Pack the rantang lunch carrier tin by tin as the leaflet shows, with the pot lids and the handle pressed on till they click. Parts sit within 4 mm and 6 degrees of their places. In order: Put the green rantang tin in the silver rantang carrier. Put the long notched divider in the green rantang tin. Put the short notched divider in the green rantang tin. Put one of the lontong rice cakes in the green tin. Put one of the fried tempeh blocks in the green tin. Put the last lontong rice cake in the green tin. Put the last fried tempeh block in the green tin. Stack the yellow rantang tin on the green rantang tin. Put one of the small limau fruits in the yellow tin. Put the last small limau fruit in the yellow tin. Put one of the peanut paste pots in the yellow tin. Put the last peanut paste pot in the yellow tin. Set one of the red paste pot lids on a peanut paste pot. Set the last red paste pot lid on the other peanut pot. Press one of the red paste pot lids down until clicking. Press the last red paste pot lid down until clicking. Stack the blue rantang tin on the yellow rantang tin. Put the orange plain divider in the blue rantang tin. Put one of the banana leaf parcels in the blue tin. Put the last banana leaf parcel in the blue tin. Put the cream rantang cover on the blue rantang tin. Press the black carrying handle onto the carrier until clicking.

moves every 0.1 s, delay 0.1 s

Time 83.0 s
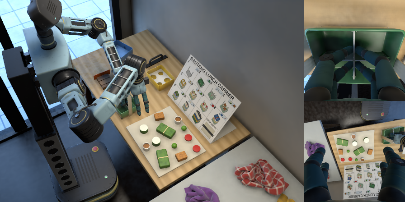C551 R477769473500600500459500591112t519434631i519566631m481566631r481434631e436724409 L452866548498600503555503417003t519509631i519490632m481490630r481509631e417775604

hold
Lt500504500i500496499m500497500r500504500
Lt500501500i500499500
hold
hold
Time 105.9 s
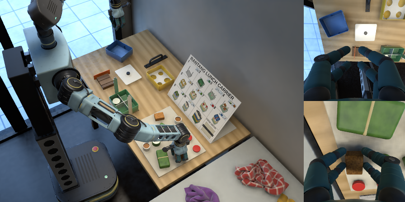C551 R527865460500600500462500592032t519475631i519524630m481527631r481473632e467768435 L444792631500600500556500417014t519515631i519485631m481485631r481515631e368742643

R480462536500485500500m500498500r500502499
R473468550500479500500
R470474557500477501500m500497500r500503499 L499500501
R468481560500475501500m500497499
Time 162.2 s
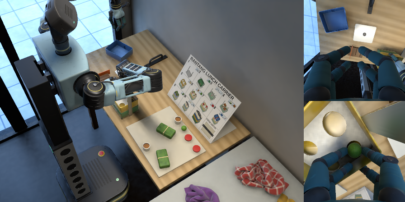C551 R457854559501599512506488599024t519480631i519520631m481513629r481488629e493763495 L444792629500600500567500426014t519515631i519485631m481485631r481515631e368742630

Rt500505499i500492498m500499500r500498501
Rt500503499i500494499m500501500r500498501
Rt500501500i500498500m500500501r500501500
Rt500499500i500501500m500501500r500500499
Rt500497500i500503500m500502500r500498500
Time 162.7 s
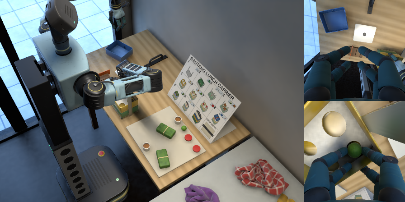C551 R457854559501599512505488599026t519480631i519521631m481515630r481486629e493763495 L445792629500600500567500426014t519515631i519485631m481485631r481515631e368742630

Rt500495500i500504500m500504500r500496500
Rt500496500
Rt500499500m500503500
Rm500504500r500495500
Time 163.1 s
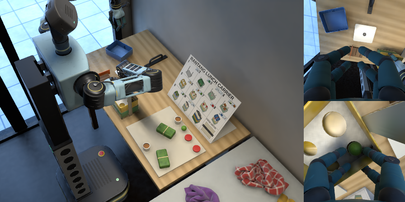C551 R457854559501599512505488599034t519475631i519525631m481518630r481483629e493763495 L444792629500600500567500426014t519515631i519485631m481485631r481515631e368742630

Rt500501500m500505501r500494501
Rt500499500m500505501r500493501
Rm500504501
Rr500496501
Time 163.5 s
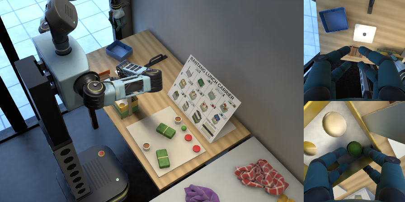C551 R457854559501599512505488599035t519475631i519525631m481524631r481476630e493763495 L444792629500600500567500426014t519515631i519485631m481485631r481515631e368742630

Rm500502500
hold
R500498499t500498500i500502499m500504500r500497500
R500488499
R501477498t500498500r500498500
R505468496500502498500i500501500
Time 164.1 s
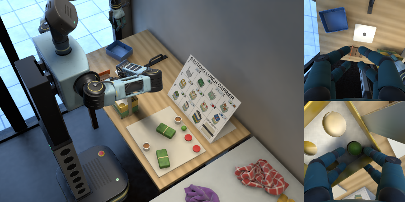C551 R457852559501599512505488599038t519473631i519527631m481527631r481473631e494761495 L444792629500600500567500426014t519515631i519485631m481485631r481515631e368742630

R511467493500505496500
R526472487500511496500
R542480480499517497500
R554490474499522499500
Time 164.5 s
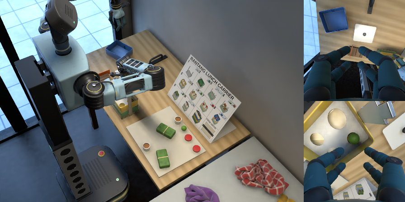C551 R463842557505599512513487598039t519472631i519528631m481528631r481473631e498754489 L444792629500600500567500426014t519515631i519485631m481485631r481515631e368742630

R558499469499524499500
R557506465500524499500
R555510462499524499500
R553513460499524499500
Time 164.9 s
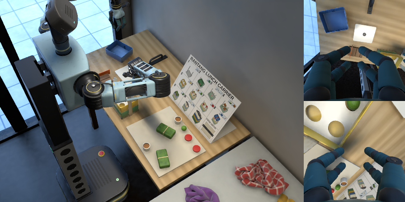C551 R483842546509599510539488591039t519472631i519528631m481528631r481473631e502753475 L445792629500600500567500426014t519515631i519485631m481485631r481515631e368742630

R552514459499524498500
R551516458499524498500
R551516457499525498500
R551516457498525498500e500501474
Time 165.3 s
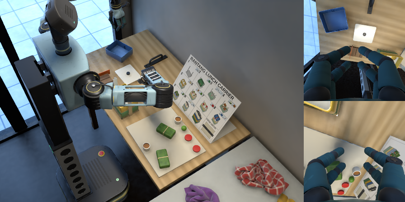C551 R501847533512599506563488577039t519472631i519528631m481528631r481473631e503755462 L444792629500600500567500426014t519515631i519485631m481485631r481515631e368742630

R550516457498525498500
R550516458498525498500
R550516458498525498500
R550516457498525498500
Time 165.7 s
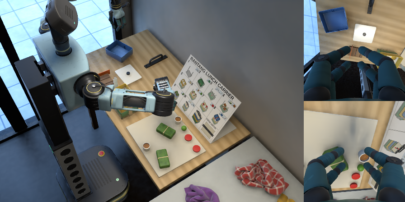C551 R518853518515599499583488555039t519472631i519528631m481528631r481473631e503756454 L445792629500600500567500426014t519515631i519485631m481485631r481515631e368742629

R548516457498524499500
R544515462498522499500
R537513467498519499500
R524508479499512498500
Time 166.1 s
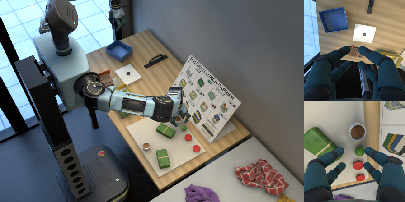C551 R535858504514599493595489530039t519472631i519528631m481528631r481473631e502759451 L445792629500600500567500426014t519515631i519485631m481485631r481515631e368742630

hold
hold
hold
R499499500500500500500
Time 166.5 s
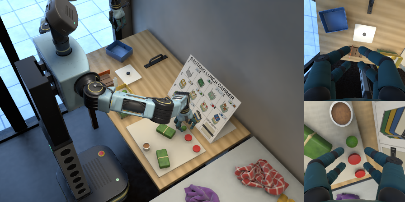C551 R539860500515599491597488523039t519472631i519528631m481528631r481473631e502760451 L445792629500600500567500426014t519515631i519485631m481485631r481515631e368742630

hold
hold
R499507500t500498500i500503500m500502500r500497500
R498515500
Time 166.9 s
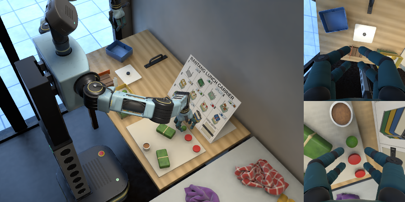C551 R539860501515599491597488523039t519472631i519528631m481528631r481473631e502760451 L445792629500600500567500426014t519515631i519485631m481485631r481515631e368742630

R498521500t500498500i500502500
R499521500
R499518499
R499514499
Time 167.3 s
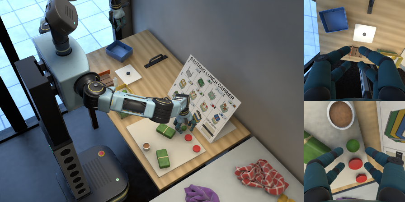C551 R539867501514599491597488523043t519470631i519530631m481529631r481470631e501764455 L445792629500600500567500426014t519515631i519485631m481485631r481515631e368742629

hold
R499503500
hold
hold
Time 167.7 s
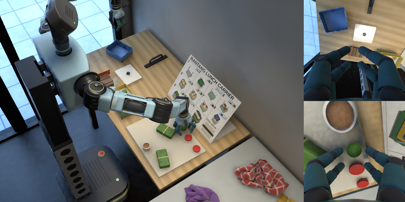C551 R539870501515599491597488523043t519470631i519530631m481530631r481470631e501765455 L445792629500600500567500426014t519515631i519485631m481485631r481515631e368742629

R499500499
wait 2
Rt500505500i500495500m500496500r500504500
hold
Rt500505500m500496500
Rt500505500i500495500m500496500r500504500
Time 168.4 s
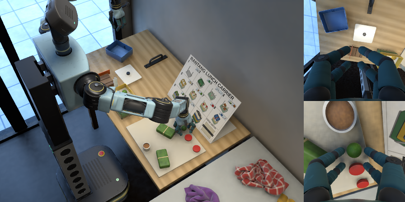C551 R539870501515599491597488523035t519475631i519526631m481526631r481473631e501765455 L445792629500600500567500426014t519515631i519485631m481485631r481515631e368742629

Ri500496500m500496500r500504500
Rm500496500r500504500
Rm500498500r500502500
Rt500505499i500493499m500494499r500506499
Rt500508497i500488496m500490497r500510497
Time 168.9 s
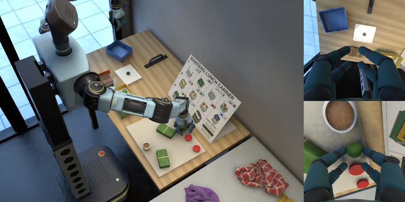C551 R539870501515599491597488523029t519478631i519523631m481522631r481477631e501765455 L445792629500600500567500426014t519515631i519485631m481485631r481515631e368742629

Rt500508497i500487496m500489497r500511497
R499492500500501500500t500509497i500487496m500491497r500509497
R497479501t500507499i500489497m500497499r500503499
R490464506500506500500t500504500i500492498m500502501r500498501
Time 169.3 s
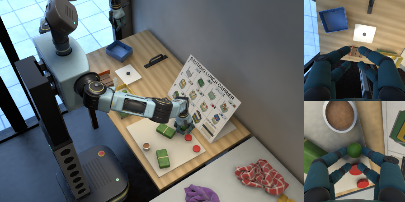C551 R539869501515599491597488522024t519480630i519521631m481512628r481488628e501764454 L445792629500600500567500426014t519515631i519485631m481485631r481515631e368742629

R478455513500512500500t500503500i500494499m500505502r500495502e504475494
R466454522500520500500t500502499i500495499m500506502r500494502
R456459530500525500500t500502500i500496500m500506502r500494502
R450466535499528501500i500497499
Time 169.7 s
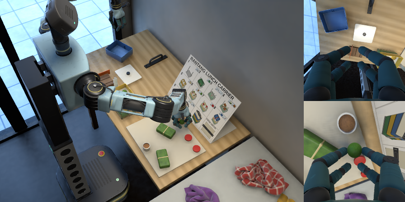C551 R532854506514599490599487508026t519480631i519522631m481516629r481484629e502756452 L445791629500600500567500426014t519515631i519485631m481485631r481515631e368742629

R447471538499529501500t500501500m500504501r500496501
R445475539499530501500i500497499
R444477539500530501500
R444477538500530500500i500498499
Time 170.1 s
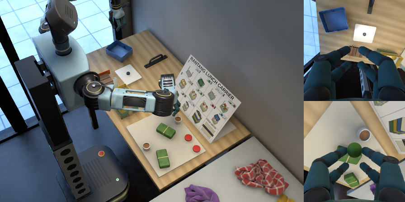C551 R514845519509598485596487474027t519479631i519522631m481520630r481480630e503754461 L445792629500600500567500426014t519515631i519485631m481485631r481515631e368742630

R444477538500530500500m500501500r500499500
R444478538500530500500e497496538
R444479538500530501500i500498500
R444479537500530501500t500502499i500496499m500499500r500501500
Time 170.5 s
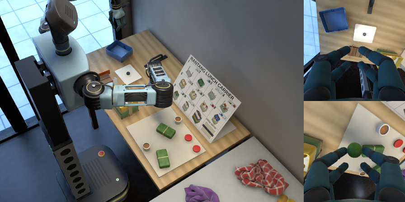C551 R495837532504599483580487442027t519479631i519522631m481521630r481479630e502753473 L445792629500600500567500426014t519515631i519485631m481485631r481515631e368742630

R443480536500531501500t500503499i500494499m500497500r500503500
R441482532500531501500m500497499
R439485526500532501500t500504499i500493498m500496499r500503499
R438489515501533500500i500495499m500499500r500501500
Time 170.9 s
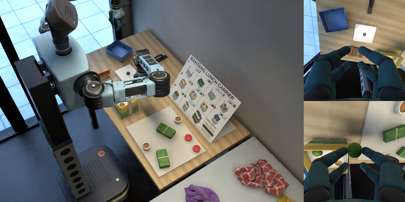C551 R475830545497598483555487417026t519479631i519522631m481519630r481481630e499753486 L444792629500600500567500426014t519515631i519485631m481485631r481515631e368742630

R437496501501533500500t500503500i500496499m500501500r500499500
R442506486501533500500t500502499
R450518472500532501500i500497499m500502500r500498500
R463529468500527501500t500501500m500502501
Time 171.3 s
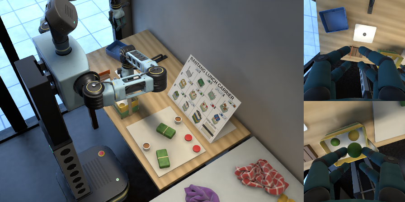C551 R454830545492599486519488403026t519479631i519522631m481519630r481481630e497756489 L444792629500600500567500426014t519515631i519485631m481485631r481515631e368742630

R478538473500518501500i500498499r500498500
R489535483500510501500t500504499i500493498m500497499r500503499
R496523491r500504499
Ri500494499m500497499r500503500
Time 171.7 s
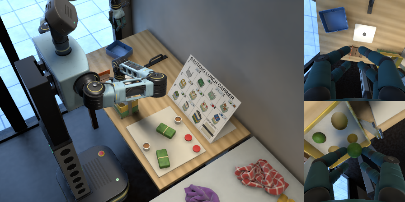C551 R446842537488598488498487401026t519479631i519522631m481519630r481480630e497763487 L445792629500600500567500426014t519515631i519485631m481485631r481515631e368742630

Rt500503499i500495499m500500501r500500501
Rt500502500i500496500m500502501r500498501
hold
Rt500504501i500497501m500505501r500495501
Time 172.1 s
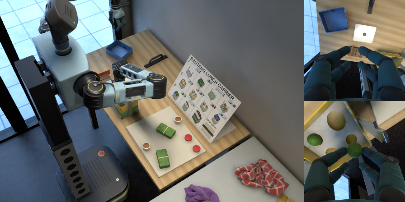C551 R446843537488598488498488401026t519479631i519522631m481518630r481481630e497763487 L444792629500600500567500426014t519515631i519485631m481485631r481515631e368742630

Ri500497500m500505501r500495501
Ri500496500m500505501r500495501
Rt500506499i500494499m500504501r500496501
Rt500506498m500504500r500496500
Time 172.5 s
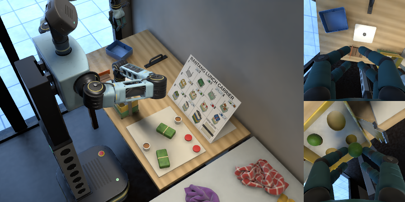C551 R446843537488598488498488401026t519481632i519523633m481523631r481476631e497763486 L444792629500600500567500426014t519515631i519485631m481485631r481515631e368742630

Rt500505498i500494499m500504500r500496500
Rt500503498i500494499
hold
hold
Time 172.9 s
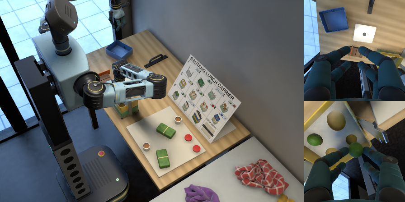C551 R446843537488598488498488401026t519482631i519524633m481527632r481473631e497763486 L444792629500600500567500426014t519515631i519485631m481485631r481515631e368742630

hold
R499508500
R499516501
R499523501
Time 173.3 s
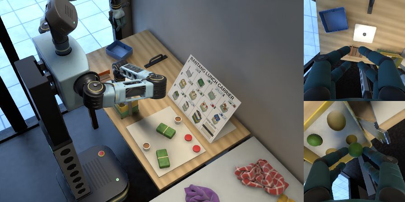C551 R446845537487598488498487401026t519482631i519523633m481527632r481472631e497764487 L444792629500600500567500426014t519515631i519485631m481485631r481515631e368742630

R500524500
R500521499e496508504
R500516499
R500510498
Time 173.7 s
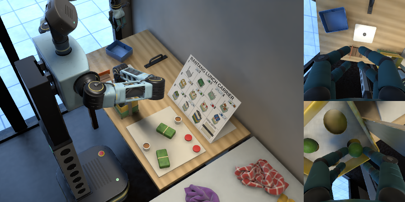C551 R446853537487598488498487401026t519482631i519523633m481527632r481472631e495767488 L444792629500600500567500426014t519515631i519485631m481485631r481515631e368742630

hold
hold
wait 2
Rt500501500i500497499m500502500r500498500
Rt501500500i500499500m500501500r500501500
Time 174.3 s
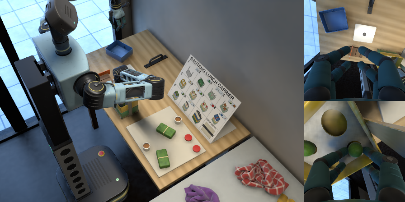C551 R446854537488598488498488401026t519482631i519523633m481527632r481472631e495768489 L444792629500600500567500426014t519515631i519485631m481485631r481515631e368742630

Rt500498500i500502500m500502500r500498500
Rt500496500i500504500m500503500r500497500
Rm500499500r500499500
Rt500495500i500505499m500497500r500503500
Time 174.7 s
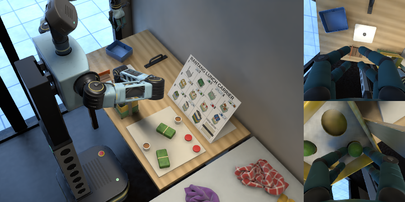C551 R446854537488598488498488401031t519479631i519526633m481529631r481471631e495768489 L444792629500600500567500426014t519515631i519485631m481485631r481515631e368742630

Ri500502499
Ri500500499
hold
hold
R499489499
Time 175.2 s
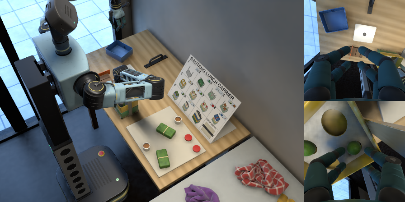C551 R446854537488598488498488401037t519475631i519527632m481526632r481474631e495768489 L444792629500600500567500426014t519515631i519485631m481485631r481515631e368742630

R500478498502500499500
R500473497507500496500
R500476494513499494500i500499500
R501479484513494495500
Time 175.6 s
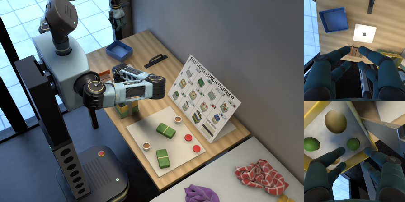C551 R446847537490599492498492400037t519474631i519527632m481526632r481474631e497763486 L444792629500600500567500426014t519515631i519485631m481485631r481515631e368742630

R504482474509488497500
R508487463505483498500
R510494457502480499500
R513501452501478500500e509484459
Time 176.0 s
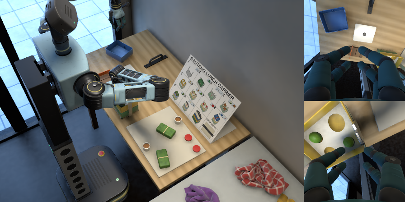C551 R448842529494600503511503401036t519474631i519527632m481526632r481474631e502758475 L444792629500600500567500426014t519515631i519485631m481485631r481515631e368742630

R517507449500478500500
R524512446501479500500
R529516446501482500500e496501428
R533518446502485500500e486509414
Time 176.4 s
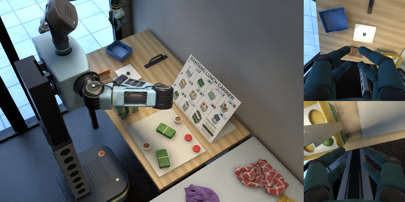C551 R455844512494600503536505407036t519474631i519527632m481526632r481474631e503754456 L444792629500600500567500426014t519515631i519485631m481485631r481515631e368742630

R534519446503487500500e473514409
R536519445504489500500i500499500e463508412
R536519445504490500500e455504419
R536519445504490499500e453499433
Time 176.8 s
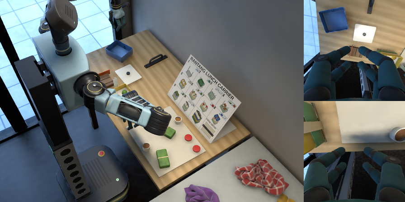C551 R467851494492599506550509414036t519474631i519526632m481526632r481474631e492758425 L445792629500600500567500426014t519515631i519485631m481485631r481515631e368742630

R536519446504490499500
R533517450505491500500
R528514459504493500500
R518508473503495500500
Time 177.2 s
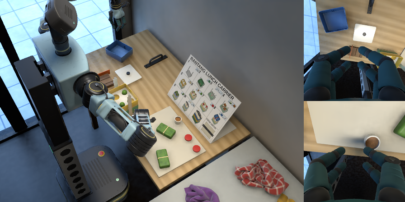C551 R479857476490599511559514420035t519474631i519526632m481526632r481474631e479755409 L445792629500600500567500426014t519515631i519485631m481485631r481515631e368742630

hold
hold
R499500500
hold
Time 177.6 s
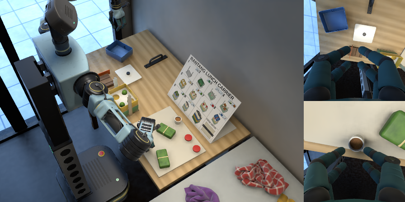C551 R482859471490599512562516423035t519474631i519526632m481526632r481474631e477754408 L445792629500600500567500426014t519515631i519485631m481485631r481515631e368742630

hold
hold
hold
R498500501
hold
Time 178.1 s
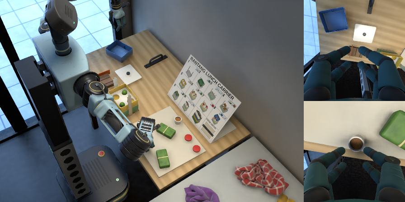C551 R482859472490599512562516423035t519474631i519526632m481526632r481474631e477754408 L445792629500600500567500426014t519515631i519485631m481485631r481515631e368742630

hold
hold
hold
R500507499t500491500i500509500m500508500r500491500
R500514500
